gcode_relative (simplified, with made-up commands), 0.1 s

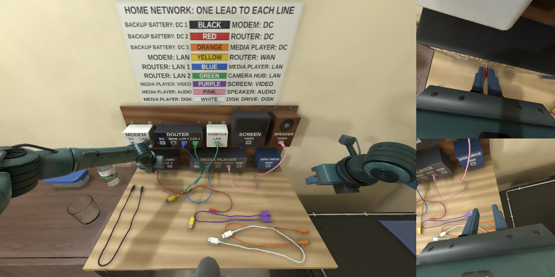R 423 -343 217, 50 0 -86, 0 -100 0, 30. L 634 254 55, 47 2 -88, 3 -100 0, 10. Base. Head 0 34. Camera 115 0 589, 83 0 -56, 0 -100 0

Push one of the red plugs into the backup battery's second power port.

T2 G91 G1 X2.0 Y-0.1 Z-0.2 A0.1 B-0.5 C-0.4 S0.0
M100 (base) -0.4 0.0 0.0
